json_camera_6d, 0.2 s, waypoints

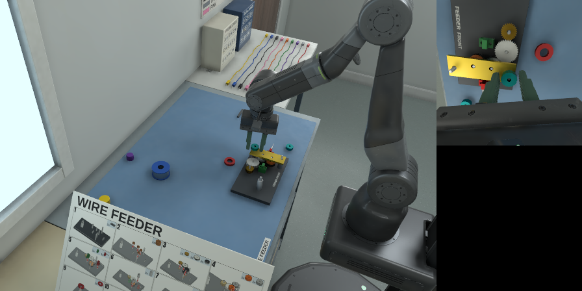R 118 2 1199, -7 76 64, -98 -16 8, 32. Base. Camera 1688, 7 -76 -64
{"arm": {"position": [0.118, 0.002, 1.199], "rotation": [-0.163, 0.624, -0.764, -0.984, -0.161, 0.079], "gripper": 0.032}, "base": [0.000, 0.000, 0.000]}

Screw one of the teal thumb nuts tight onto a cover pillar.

{"arm": {"position": [0.118, 0.002, 1.198], "rotation": [0.319, 0.623, -0.714, -0.945, 0.153, -0.289], "gripper": 0.032}, "base": [0.000, 0.000, 0.000]}
